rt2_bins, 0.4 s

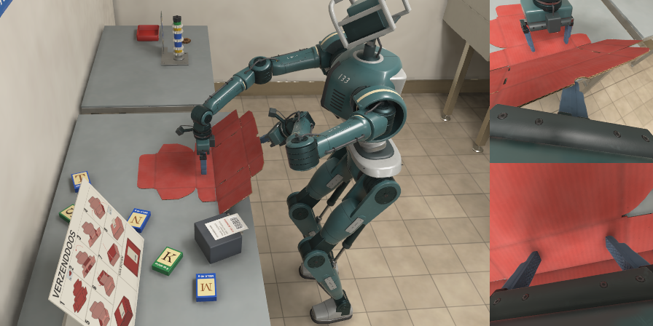R 579 -34 815, -2 0 -100, -2 -100 0, 110. L 375 8 934, 62 -44 -65, -58 -82 0, 0. Base. Camera 651 1480 1985, -12 -78 -61, -99 12 4

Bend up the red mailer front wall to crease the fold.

0 128 128 129 128 127 128 0 81 121 89 148 159 158 255 128 128 128
